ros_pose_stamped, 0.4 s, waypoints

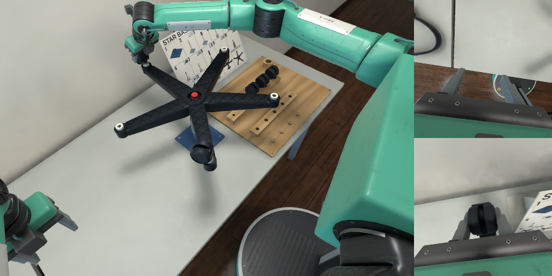R 890 -183 262, 47 -11 -88, -20 -98 1, 43. L 578 421 337, 0 -1 -100, -21 -98 1, 72. Base. Camera 243 350 843, 32 -47 -82, -85 -52 -3
right_pose: {position: {x: 0.8896, y: -0.1830, z: 0.2624}, orientation: {x: 0.964, y: -0.097, z: 0.246, w: 0.030}}
right_gripper: {position: 0.0434}
left_pose: {position: {x: 0.5779, y: 0.4206, z: 0.3366}, orientation: {x: 0.995, y: -0.103, z: 0.000, w: 0.003}}
left_gripper: {position: 0.0718}
base: {forward: 0.0000, left: 0.0000, turn_left: 0.000}

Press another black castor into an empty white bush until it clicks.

right_pose: {position: {x: 0.8729, y: -0.1804, z: 0.3000}, orientation: {x: 0.950, y: -0.098, z: 0.294, w: 0.029}}
right_gripper: {position: 0.0334}
left_pose: {position: {x: 0.5765, y: 0.4206, z: 0.3376}, orientation: {x: 0.995, y: -0.103, z: 0.000, w: 0.003}}
base: {forward: 0.0001, left: 0.0000, turn_left: 0.000}
